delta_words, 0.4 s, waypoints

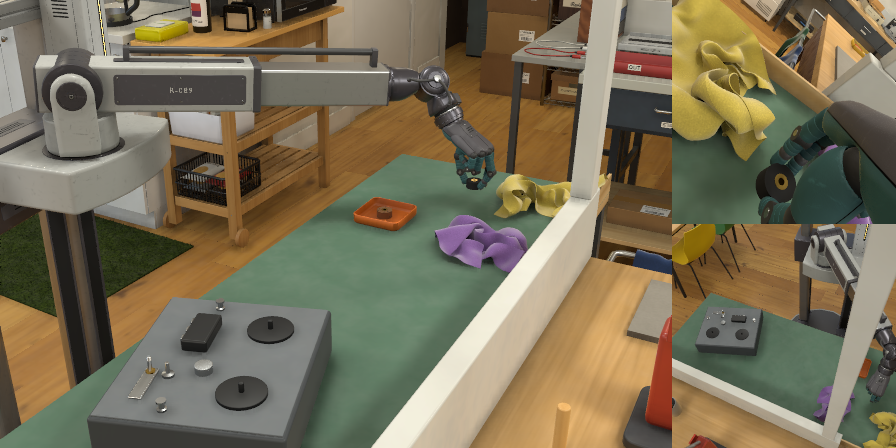R 294 697 1690, 0 100 0, 80 0 -60, 27, tips 15 26 122, 24 68 123, 7 68 123, -8 28 64, -17 31 57. Base. Camera 777, 0 43 90, 100 1 0

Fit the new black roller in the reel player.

R left 21 up 71 near 26 cw 1 close 15t502514496i499492498m500493498r500500498l501500501 B500500500
